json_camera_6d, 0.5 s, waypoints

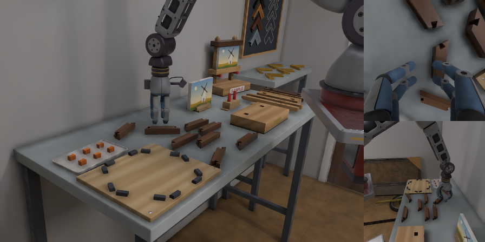R -79 -13 1139, -4 94 35, 19 35 -92, 34, tips 18 -25 146, 18 25 146, -18 25 146, -18 -25 146. Base. Camera 1252, 5 -94 -35
{"arm": {"position": [-0.079, -0.013, 1.139], "rotation": [0.981, -0.026, 0.191, 0.188, 0.348, -0.918], "gripper": 0.034, "thumb": [0.018, -0.025, 0.146], "index": [0.018, 0.025, 0.146], "middle": [-0.018, 0.025, 0.146], "ring": [-0.018, -0.025, 0.146]}, "base": [0.000, 0.000, 0.000]}

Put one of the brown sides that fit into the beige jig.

{"arm": {"position": [-0.070, -0.011, 1.117], "rotation": [0.985, -0.018, 0.172, 0.168, 0.348, -0.922], "gripper": 0.034, "thumb": [0.018, -0.025, 0.146], "index": [0.018, 0.025, 0.146], "middle": [-0.018, 0.025, 0.146], "ring": [-0.018, -0.025, 0.146]}, "base": [0.000, 0.000, 0.000]}
